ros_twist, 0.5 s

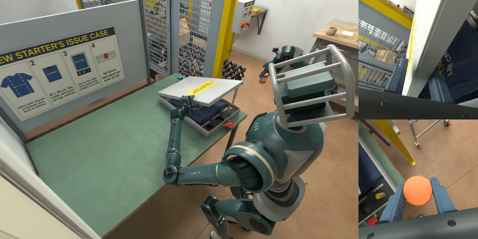R 344 -463 290, 42 -20 -89, -43 -90 0, 40. L 543 -31 205, 33 -92 -22, -38 8 -92, 33. Base. Camera -33 642 907, 51 -50 -70, -68 -73 2

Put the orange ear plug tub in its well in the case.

right_twist: {linear: {x: 0.029, y: 0.026, z: -0.102}, angular: {x: 0.00, y: -0.02, z: 0.41}}
right_gripper: {position: 0.035}
left_twist: {linear: {x: 0.068, y: 0.000, z: 0.115}, angular: {x: -0.07, y: 0.37, z: 0.10}}
left_gripper: {position: 0.033}
cmd_vel: {linear: {x: 0.000, y: 0.000}, angular: {z: 0.000}}
